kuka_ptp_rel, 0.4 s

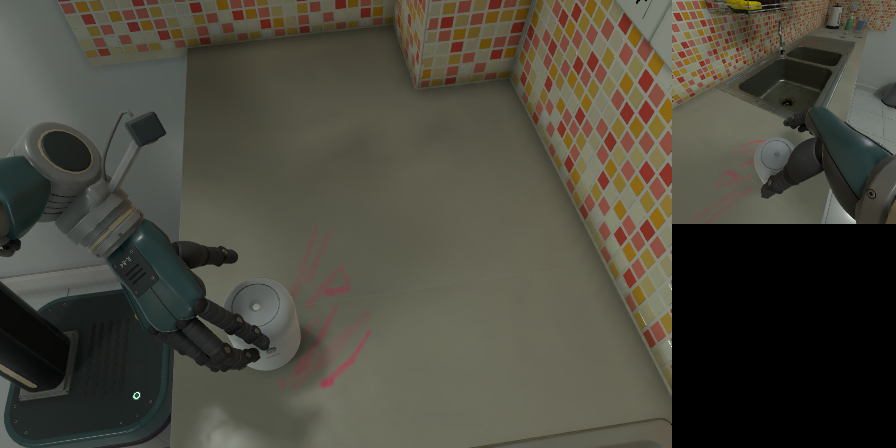R joints 107 61 -132 128 -148 85 -11, 512 -283 137, 56 12 -82, 22 -98 1, 96, tips 15 -12 123, 21 102 125, 4 106 125, -13 107 122, -27 103 103. Torso joints 745. Camera 595 -543 633, 5 57 -82, 99 -14 -3

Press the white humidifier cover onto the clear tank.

PTP_REL {A1 2.59, A2 1.56, A3 9.66, A4 0.81, A5 12.09, A6 6.88, A7 -10.77}
SET_torso({t1 1.1})
